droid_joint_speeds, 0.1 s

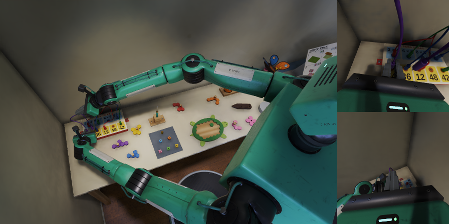R joints 81 -9 -106 43 76 -23 -157, 812 218 289, 57 55 -61, 69 -72 0, 0. L joints 43 4 8 31 52 -44 104, 841 222 61, 64 -49 -59, -60 -80 0, 11. Torso joints 788. Base. Camera 217 380 1108, 28 -45 -85, -79 -61 6

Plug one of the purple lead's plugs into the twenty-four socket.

[0.00, 0.00, 0.00, 0.00, 0.00, 0.00, 0.00, 1.00, 0.00, 0.00, 0.00, 0.00, 0.00, 0.00, 0.00, 1.00, 0.000, 0.000, 0.000, 0.00]
